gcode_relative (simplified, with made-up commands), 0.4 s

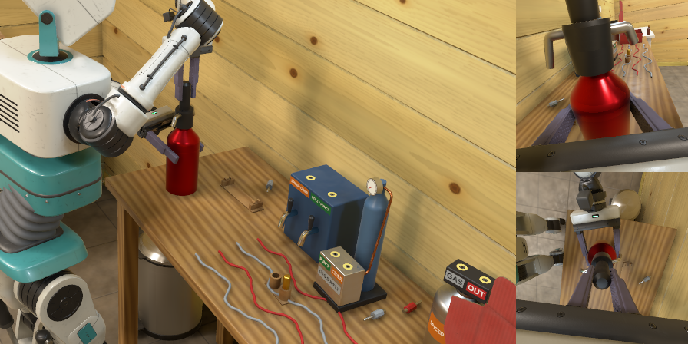R 465 -25 300, 0 0 -100, 98 -21 0, 30. L 467 -40 125, 8 -94 -34, -100 -8 0, 91. Base. Camera -798 -1426 1131, 65 58 -49, 69 -72 9

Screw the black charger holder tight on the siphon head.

T1 G91 G1 X0.0 Y0.0 Z0.0 A0.0 B0.0 C0.0 S52.2
T2 G91 G1 X0.0 Y0.0 Z0.0 A-0.1 B-0.1 C0.0 S128.0
